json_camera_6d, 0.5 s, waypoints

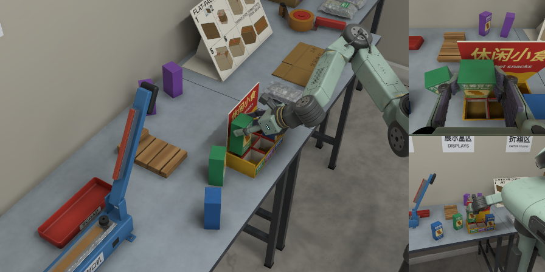R 124 -31 1710, -67 15 72, 54 -56 62, 59. Base. Camera 2098, 1 -74 -68
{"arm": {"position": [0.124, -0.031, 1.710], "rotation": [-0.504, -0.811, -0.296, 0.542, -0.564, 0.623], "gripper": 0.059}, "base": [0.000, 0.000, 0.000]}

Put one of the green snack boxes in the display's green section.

{"arm": {"position": [0.122, 0.006, 1.745], "rotation": [-0.502, -0.810, -0.304, 0.542, -0.568, 0.619], "gripper": 0.057}, "base": [0.000, 0.000, 0.000]}
